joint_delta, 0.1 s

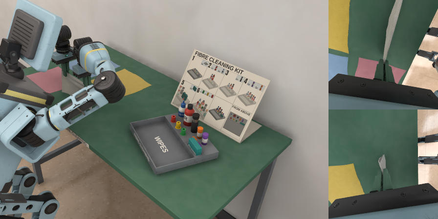R joints 156 29 -91 107 -61 95 -12, 441 -91 124, 1 0 -100, -100 -2 -1, 2. L joints 145 28 -77 107 113 -105 -5, 437 91 122, 0 0 -100, -100 -2 0, 2. Torso joints 250. Base. Camera -277 -1265 920, 61 57 -56, 71 -70 6

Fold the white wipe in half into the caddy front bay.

R505486503449503523469498 L523490487450507492463499 T502 B500500500
